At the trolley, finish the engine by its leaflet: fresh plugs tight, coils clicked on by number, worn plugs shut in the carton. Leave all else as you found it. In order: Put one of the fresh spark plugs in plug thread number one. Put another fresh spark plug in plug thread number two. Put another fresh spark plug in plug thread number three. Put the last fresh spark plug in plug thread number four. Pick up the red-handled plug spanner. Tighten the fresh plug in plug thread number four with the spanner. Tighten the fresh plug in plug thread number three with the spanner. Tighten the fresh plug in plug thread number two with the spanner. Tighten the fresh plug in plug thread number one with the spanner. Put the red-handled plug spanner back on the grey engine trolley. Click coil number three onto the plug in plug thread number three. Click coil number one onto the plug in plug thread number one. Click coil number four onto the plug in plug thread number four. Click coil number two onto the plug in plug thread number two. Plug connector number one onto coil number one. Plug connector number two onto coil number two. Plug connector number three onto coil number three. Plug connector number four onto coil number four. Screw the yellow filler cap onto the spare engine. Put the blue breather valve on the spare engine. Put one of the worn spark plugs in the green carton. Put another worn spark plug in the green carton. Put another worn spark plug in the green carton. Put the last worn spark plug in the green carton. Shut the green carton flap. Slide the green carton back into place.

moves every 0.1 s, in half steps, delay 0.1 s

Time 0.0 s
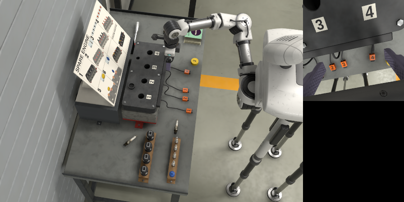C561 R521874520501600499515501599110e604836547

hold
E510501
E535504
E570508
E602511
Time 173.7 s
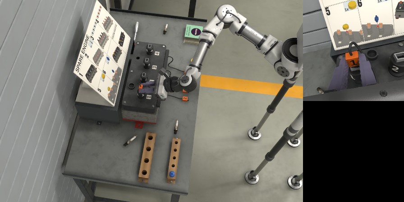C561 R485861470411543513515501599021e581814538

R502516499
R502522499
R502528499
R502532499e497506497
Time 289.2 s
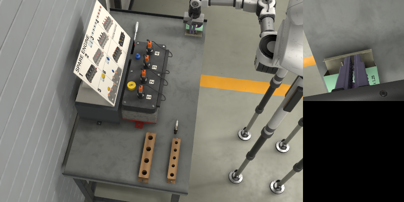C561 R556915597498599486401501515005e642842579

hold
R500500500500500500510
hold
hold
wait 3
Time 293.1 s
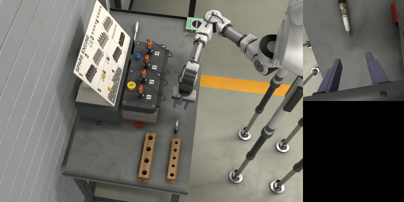C561 R534905467489598485402491516044e575847561

hold
hold
R498514488507502501476
R496528472515504499500
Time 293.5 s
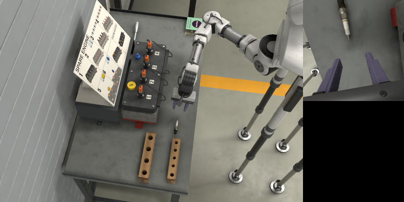C561 R533905466488598485402491517044e573848560

R494540460521504498500
R492544459521504498500
R494544472515502499500
R495540487508502498500
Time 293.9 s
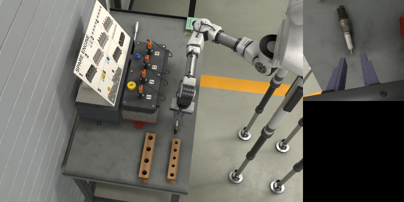C561 R532915458490599500402490518020e560849546

R496524497
hold
hold
hold
R501500502500500500480
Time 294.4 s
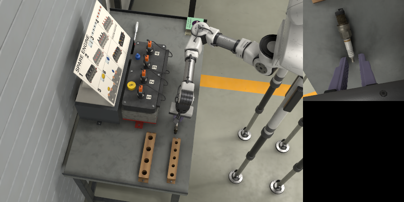C561 R532918458490600501402490518020e559851544

hold
R500500500
hold
hold
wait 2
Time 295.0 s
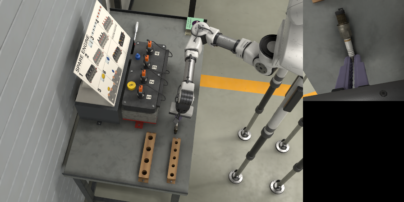C561 R532918458490600501402490518005e559850544

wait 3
R503478501e497480504
R504460500e496476502
R504466498e496480502
Re498492501
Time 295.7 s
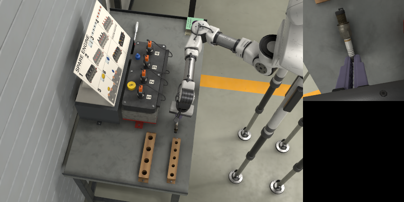C561 R532914458490600501402490518004e558848545

R500500500
hold
hold
Re495474498
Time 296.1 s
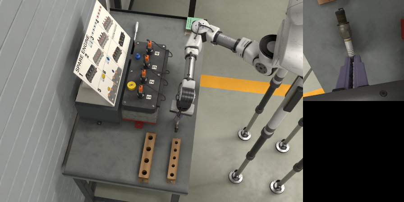C561 R532913458490600501402490518004e558847545

Re488442495
R499498498e485428490
hold
hold
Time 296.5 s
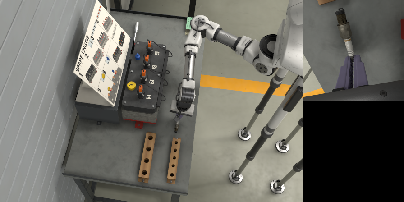C561 R532912457490600502402490518004e556837544

hold
Re489402479
hold
hold
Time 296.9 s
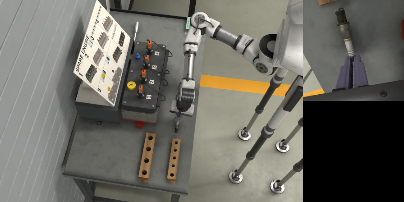C561 R532913458490599502402490518004e555830542

hold
hold
R500468500
R503432501
